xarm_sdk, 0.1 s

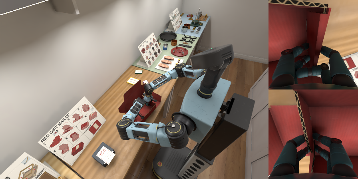R 459 -117 20, 4 -1 -100, 3 100 -1, 0, tips 20 -10 131, 19 4 126, -19 6 127, -19 -8 127. L 475 115 49, 28 26 -92, -2 96 27, 6, tips 19 5 129, 19 -18 131, -19 -15 127, -19 -25 83. Base. Camera 22 534 1059, 46 -51 -73, -78 -62 -7
right.set_servo_cartesian([459.1, -117.3, 19.9, -179.4, 2.2, 178.2])
right.set_gripper_position(0)
right.move_thumb(20.0, -10.0, 131.2)
right.move_index(18.6, 4.1, 125.6)
right.move_middle(-18.6, 6.3, 126.9)
right.move_ring(-18.6, -7.8, 127.1)
left.set_servo_cartesian([475.4, 114.7, 48.5, 163.7, 15.9, 176.7])
left.set_gripper_position(49)
left.move_thumb(19.2, 5.1, 128.7)
left.move_index(18.6, -17.6, 131.0)
left.move_middle(-18.6, -15.0, 126.8)
left.move_ring(-18.6, -25.5, 83.1)
base.move(0.0, 0.0, 0.0)

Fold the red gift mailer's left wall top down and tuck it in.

right.set_servo_cartesian([460.0, -117.0, 19.1, -179.5, 2.0, 178.2])
right.move_thumb(20.2, -0.1, 127.4)
right.move_index(18.6, -8.2, 118.5)
right.move_middle(-18.6, -6.6, 119.5)
right.move_ring(-18.6, 6.5, 119.8)
left.set_servo_cartesian([473.7, 114.7, 35.0, 163.3, 14.9, 177.1])
left.set_gripper_position(2)
left.move_thumb(19.4, -5.2, 123.8)
left.move_index(18.6, -14.8, 130.4)
left.move_middle(-18.6, -5.0, 122.8)
left.move_ring(-18.6, -27.9, 89.2)
base.move(0.0, 0.1, 0.0)
